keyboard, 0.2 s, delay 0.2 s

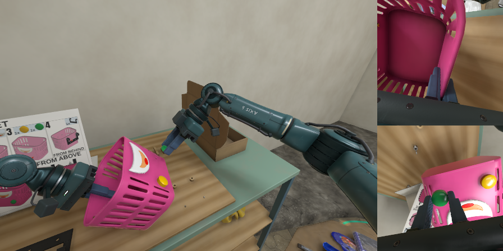R -66 288 385, -66 72 -22, 30 -2 -95, 28. L -216 379 280, 67 71 23, -67 71 -23, 2. Base. Camera 502, 0 48 88, 100 0 0

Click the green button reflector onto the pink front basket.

R> a1 f1 x27 L> x2
